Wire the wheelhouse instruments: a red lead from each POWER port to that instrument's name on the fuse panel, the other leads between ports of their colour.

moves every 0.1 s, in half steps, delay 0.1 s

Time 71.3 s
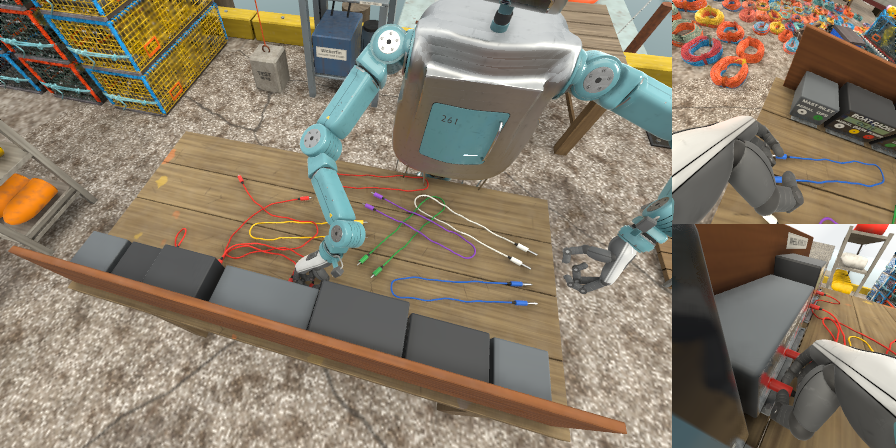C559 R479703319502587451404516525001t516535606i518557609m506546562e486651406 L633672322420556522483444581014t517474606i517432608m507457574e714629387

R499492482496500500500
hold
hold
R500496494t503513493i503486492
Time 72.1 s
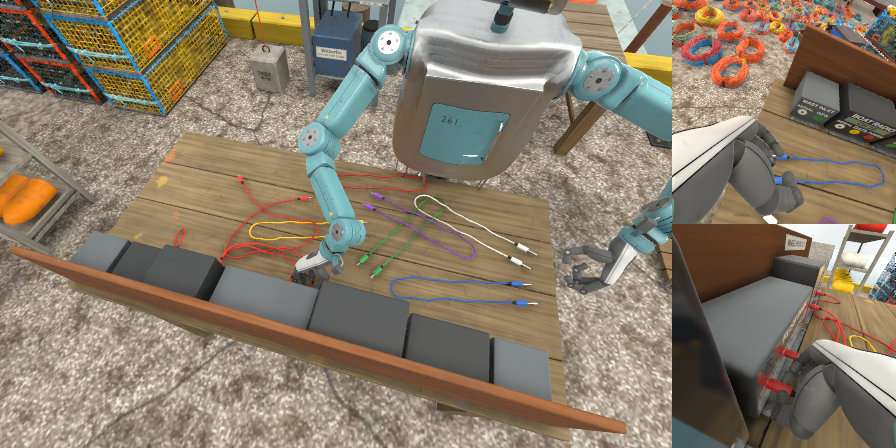C559 R479703319502586450404516525003t515534606i518559609m506546562e485651407 L633672321420556522483444581014t517474606i517432608m507457574e714629387

R502500502t500497500i500502499
R502492506t500492500i499509499m500499504
R502480512t501494501i499510499m500498507
R503464528500498502500t501496500i499507499m500499508
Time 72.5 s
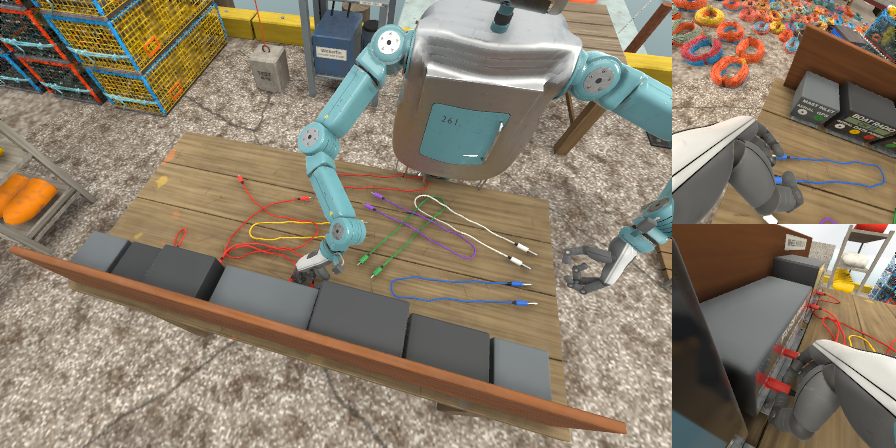C559 R479701320502586450404516524011t515528606i518565608m506545564e483650408 L633672321420556522483444581014t517474606i517432608m507457574e714629387

R502454546500490502500i500501500m500499507
R488462570502470502500t501500500m500500505
R471476589502450504500
R459492603502432504500m500500502e411436645
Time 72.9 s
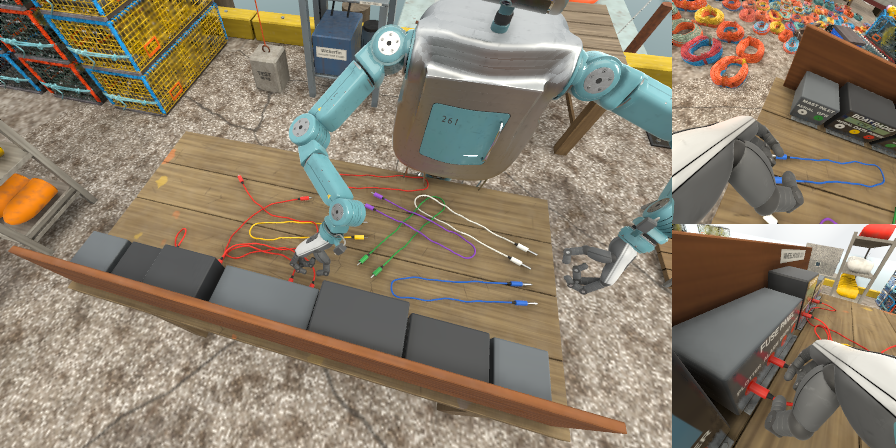C559 R477693334510587451401514505015t517526606i517568608m506544573e471646425 L633672321420556523483444581014t517474606i517432608m507457574e714629387

R452500606502422506500e421408655
R450504608500418506500
R452502604500420504500
R461500589498432504500
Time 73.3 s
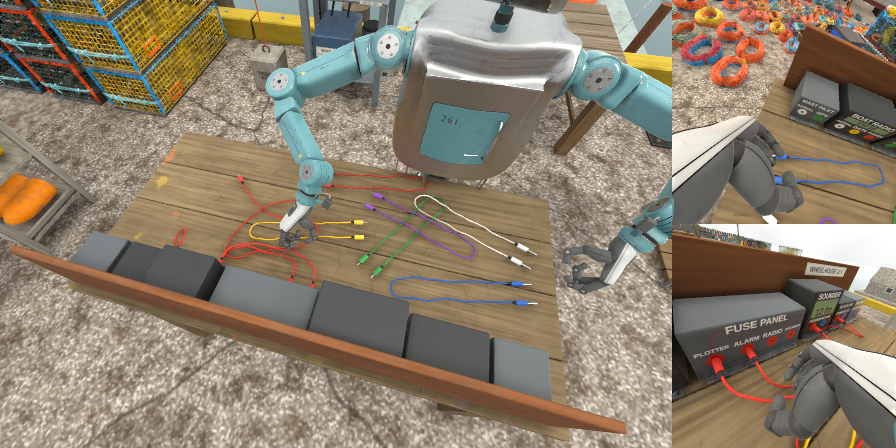C559 R468694357531588464414510450014t517526606i517568608m506544574e458626455 L633672322420556522483444581014t517474606i517432608m507457574e714629387

R468498569498446502500
R472500561498454502500
R474500553498460502500
R479500541498468502500
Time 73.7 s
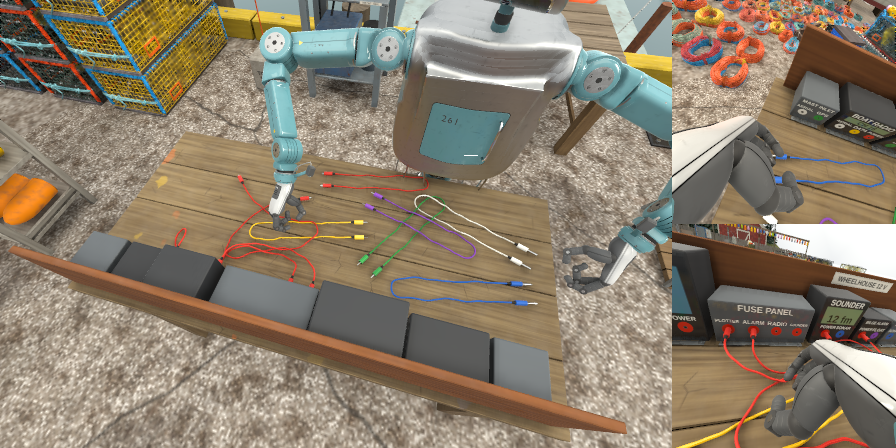C559 R463694370539588474434507425014t517526606i517568608m506544574e458613465 L633672321420556522483444581014t517474606i517432608m507457574e714629387

R483500531498474502500
R485502528498478502500
R487502528500478502500
R487502528500478500500
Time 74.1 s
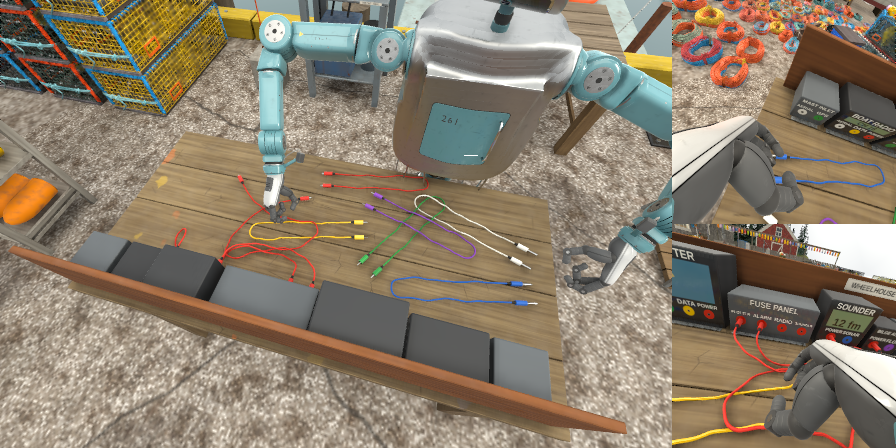C559 R459694377542588480449505414014t517526606i517568608m506544574e458609467 L633672322420556522483444581014t517474606i517432608m507457574e714629387

R487502528498478500500
R487502530498476502500
R483504541498466502500
R476506557496454502500e502512510 Le500500500
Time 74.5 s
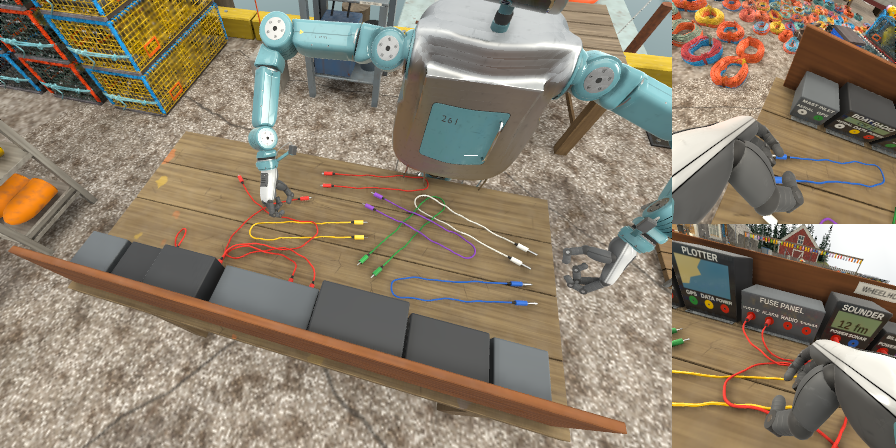C559 R456695386545589489468504406014t517526606i517568608m506544574e459609469 L633672322420556522483444581014t517474606i517432608m507457574e714629387

R472506565494448500500
R472504563494450500500
R476506555496458502500
R485504534498472502500
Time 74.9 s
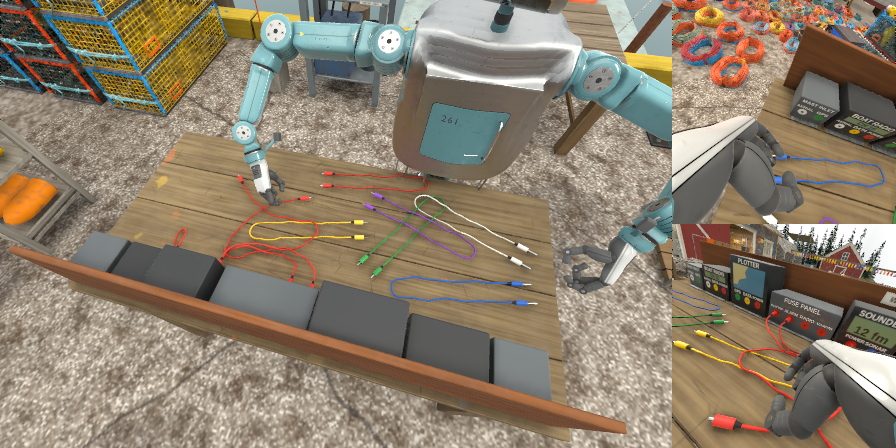C559 R451696398546589499498500400014t517526606i517568608m506544574e459612468 L633672322420556522483444581014t517474606i517432608m507457574e714629387

R496502514
hold
hold
hold
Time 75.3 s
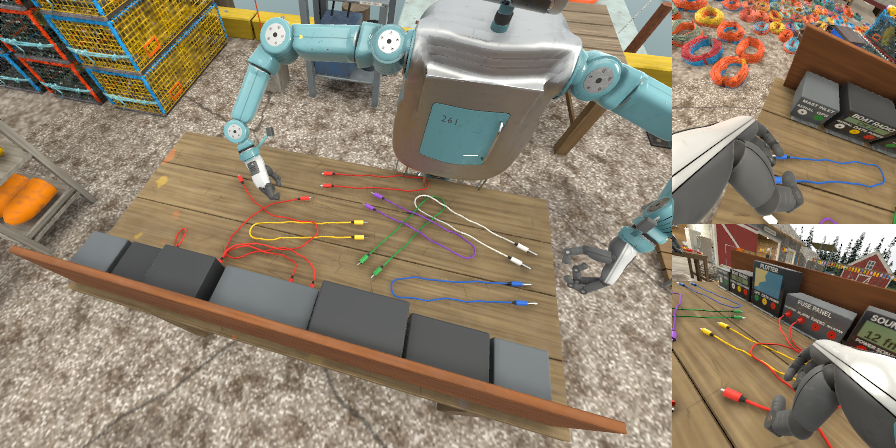C559 R449696401546589503507500400014t517526606i517568608m506544574e459612468 L633672322420556522483444581014t517474606i517432608m507457574e714629387

R500474500
R500448500
R500434500
R500440500
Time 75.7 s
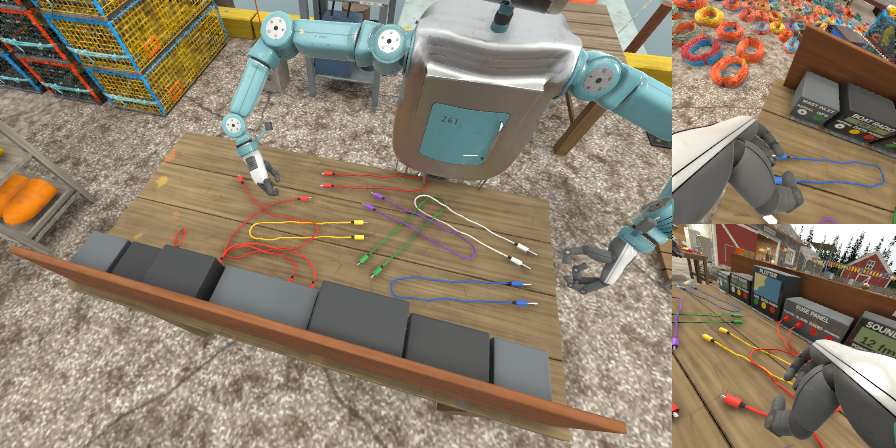C559 R449687401545589503506500400014t517526606i517568608m506544574e460609472 L633672322420556522483444581014t517474606i517432608m507457574e714629387

R500462500
hold
hold
hold
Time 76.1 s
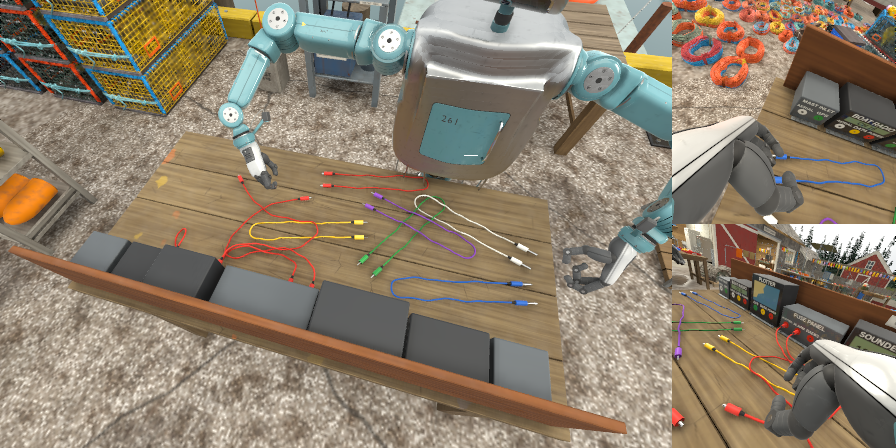C559 R449682401546589503506500400014t517526606i517568608m506544574e460607473 L633672322420556522483444581014t517474606i517432608m507457574e714629387

hold
R502500498500498500500
R504498494500496500500
R506496488500496500500
R509496484500494502500
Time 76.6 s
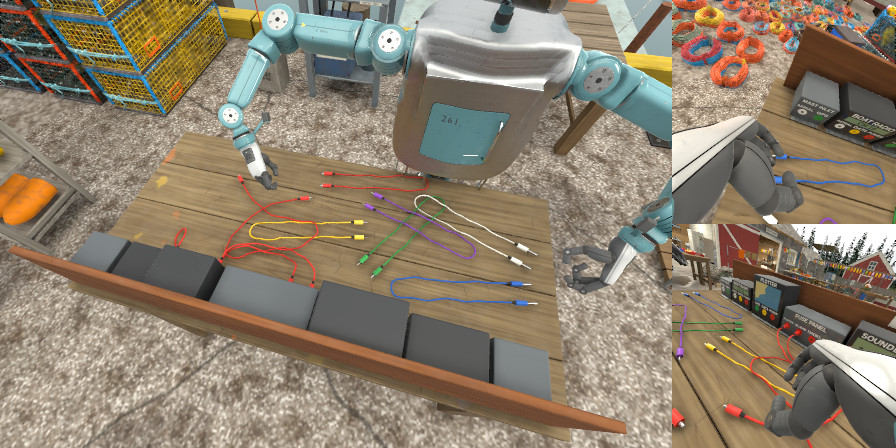C559 R450682400545589504509500400014t517526606i517568608m506544574e460607473 L633672322420556522483444581014t517474606i517432608m507457574e714629387

R511496480500490502500
R515496476500488500500
R519496473500488500500e493504478 Le500500500
R523496471500488500500e495506478
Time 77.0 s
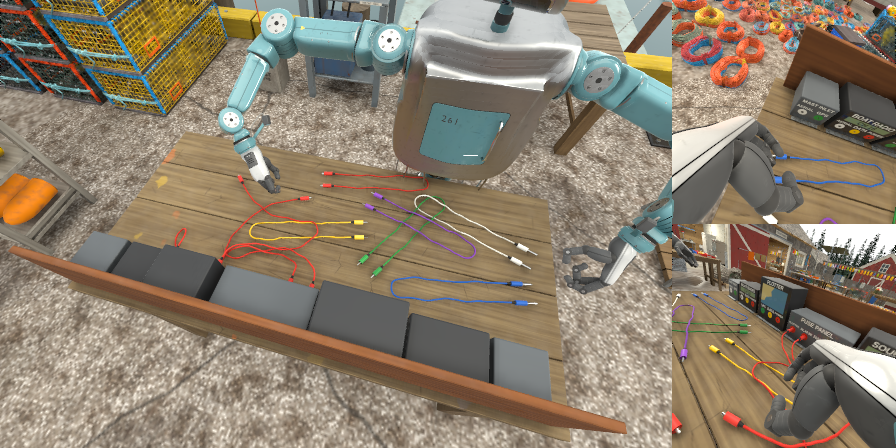C559 R454681394544589508518500402014t517526606i517568608m506544574e459609469 L633672322420556522483444581014t517474606i517432608m507457574e714629387

R527498471500486500500e495510478
R527496469498486500500
R529498471498486498500
R529502473500488498500
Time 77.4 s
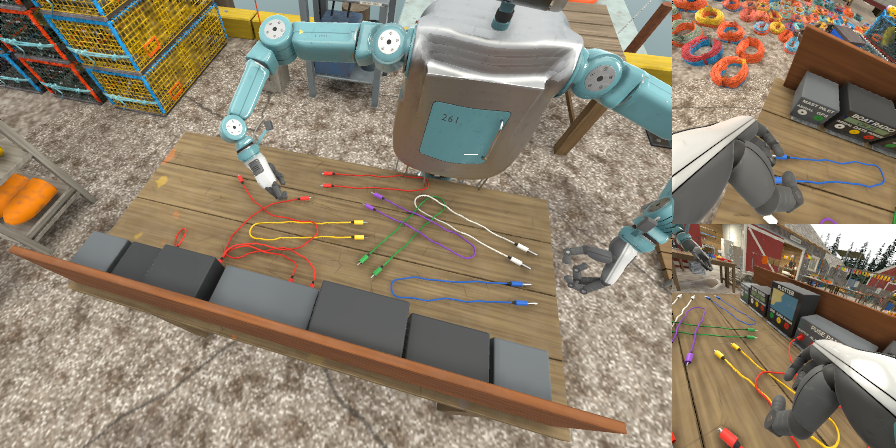C559 R459680389544589511527499404014t517526606i517568608m506544574e458612464 L633672322420556522483444581014t517474606i517432608m507457574e714629387

R529502473498490498500e499522482
R527502479498490496500e499522484
R525504485498492496500e502538494 Le502502502
R518502489496494496500e506542504
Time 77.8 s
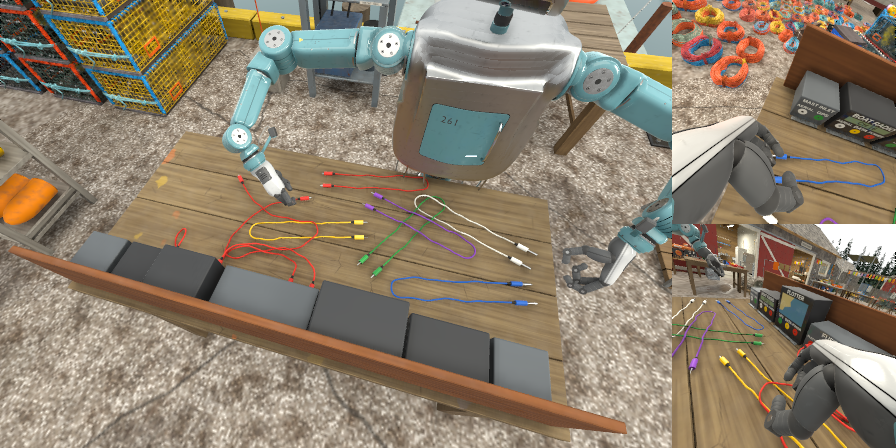C559 R465680384545588514534498406014t517526606i517568608m506544574e458616461 L633672321420556522483444581014t517474606i517432608m507457574e715629387

R516510495496498496500e508548510
R508510500496502494500e510552514
R500506506498504496500e511544520
R492504512498506498500e511534522
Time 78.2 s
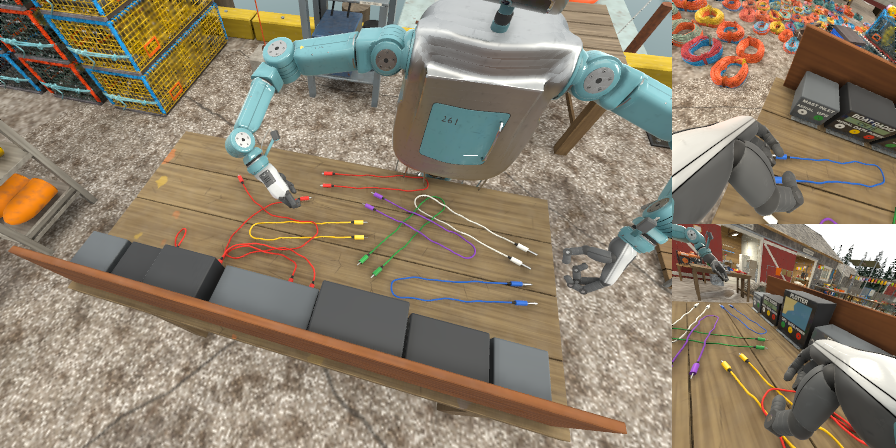C559 R466682384547587512533495406014t517526606i517568608m506544574e459625463 L633672322420556522483444581014t517474606i517432608m507457574e714629387

R487502516498508498500e511528524
R481504521500510500500e511524526
R477502527502510502500e511520526
R475502531502510502500e513516528
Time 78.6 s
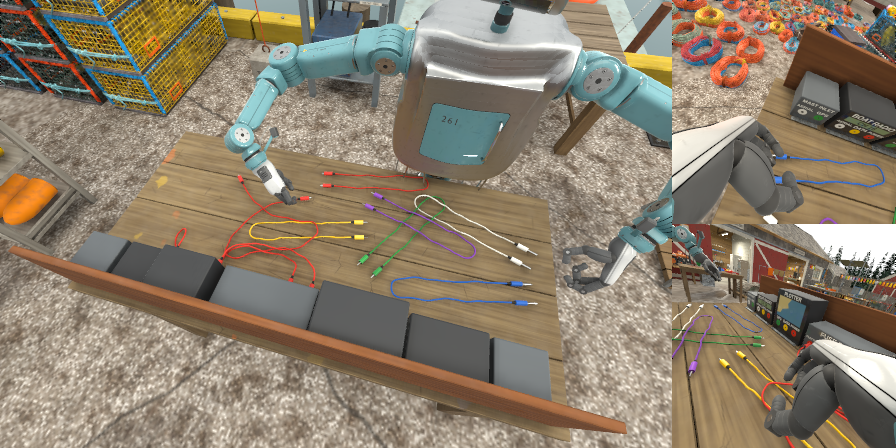C559 R463683388548587509527495404014t517526606i517568608m506544574e462630469 L633672322420556523483444581014t517474606i517432608m507457574e714629387

R473500533502512502500
R471500533502512502500
R471500533504510504500
R473500531504510504500
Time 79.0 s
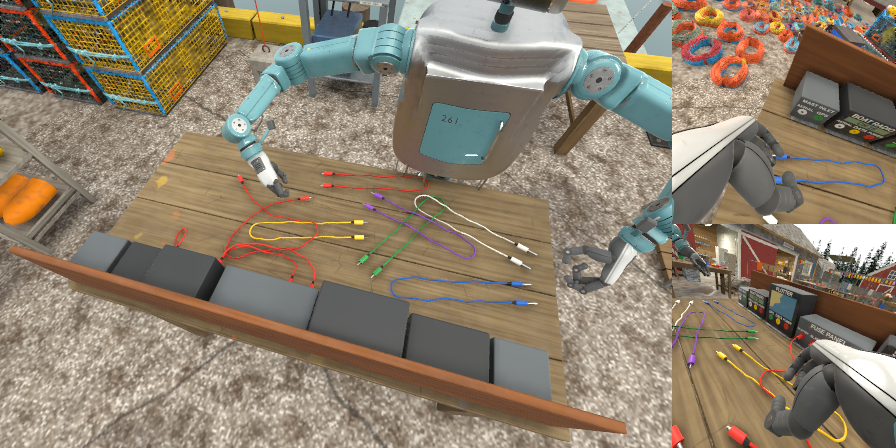C559 R457683395547588506519497402014t517526606i517568608m506544574e464632475 L633672322420556522483444581014t517474606i517432608m507457574e714629387

R477498527504510504500
R481496523504508502500e505496518
R485496520502506502500e504494514
R490498514502504502500
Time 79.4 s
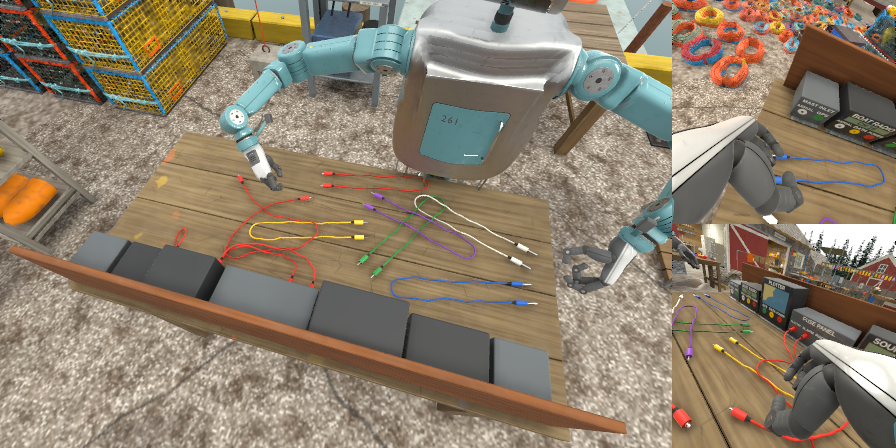C559 R453682401546589505512499401014t517526606i517568608m506544574e466633479 L633672322420556523483444581014t517474606i517432608m507457574e714629387

hold
hold
R500500500
hold
hold
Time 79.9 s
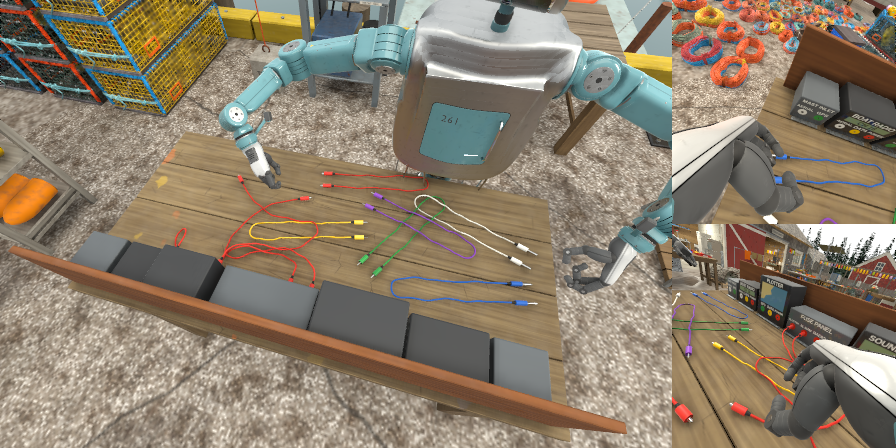C559 R452682402545589505512500401014t517526606i517568608m506544574e466633479 L633672322420556522483444581014t517474606i517432608m507457574e714629387

R500528500
R500554500
R498566500
R498560500
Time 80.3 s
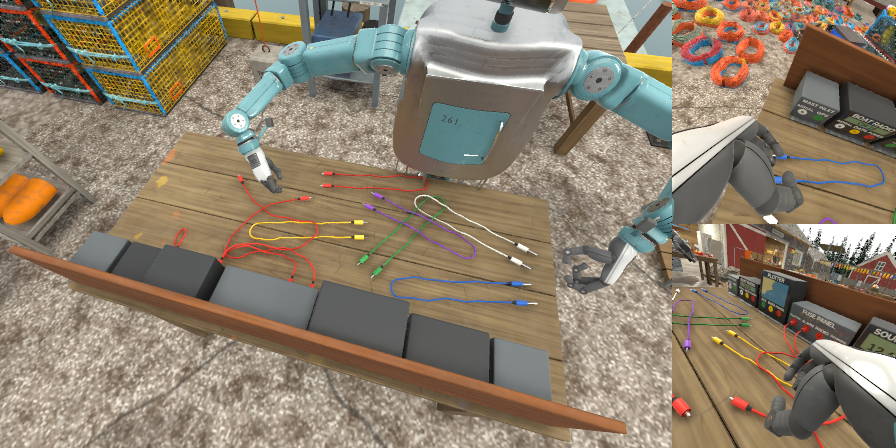C559 R452693402546589506512500401014t517526606i517568608m506544574e466635478 L633672322420556522483444581014t517474606i517432608m507457574e714629387

R500538500
Re498500498
hold
hold
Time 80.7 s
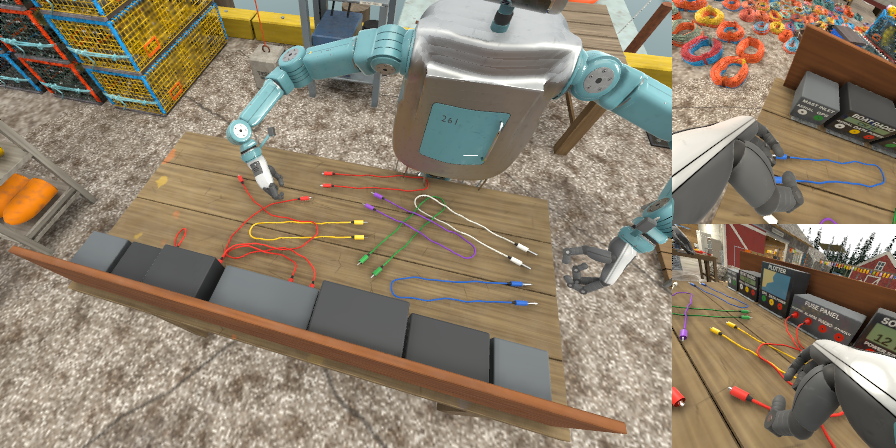C559 R452696402545589506512500401014t517526606i517568608m506544574e466636477 L633672322420556522483444581014t517474606i517432608m507457574e714629387

hold
R500500500
R502502500
R514514502
R530530503
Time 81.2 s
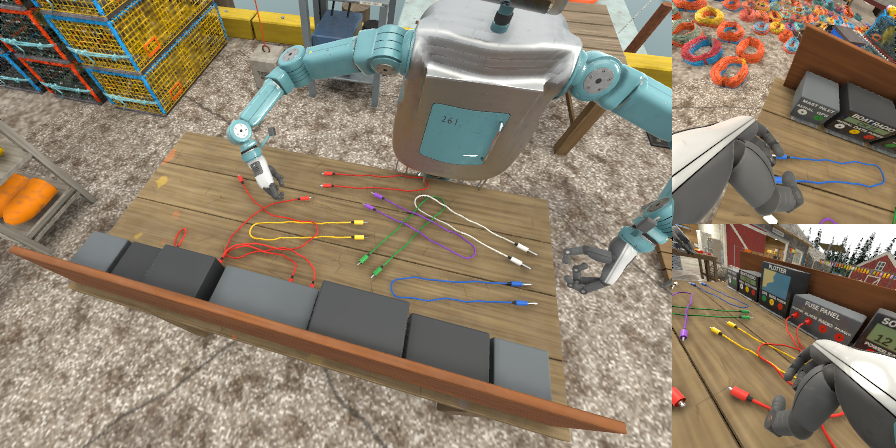C559 R454698402545589505512500401014t517526606i517568608m506544574e467637477 L633672322420556522483444581014t517474606i517432608m507457574e714629387

R550550506
R562562508
R554558506498500500500
R538546503e514518508
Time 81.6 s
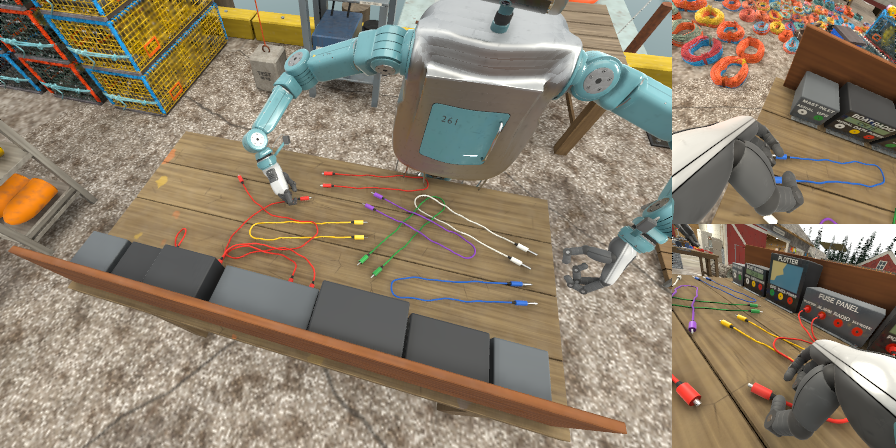C559 R465710403545589505512500401014t517526606i517568608m506544574e471643481 L633672322420556522483444581014t517474606i517432608m507457574e714629387

R522530501
R510518502
hold
hold
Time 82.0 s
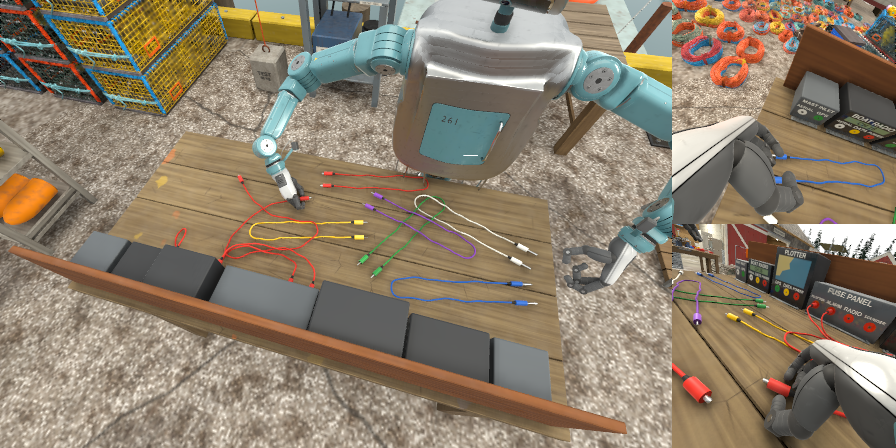C559 R467713403545589505512499401014t517526606i517568608m506544574e472644481 L633672322420556522483444581014t517474606i517432608m507457574e714629387

R500502500t500502500i500497500
Rt500504500i500495500
hold
R500502500t500504500i500495500
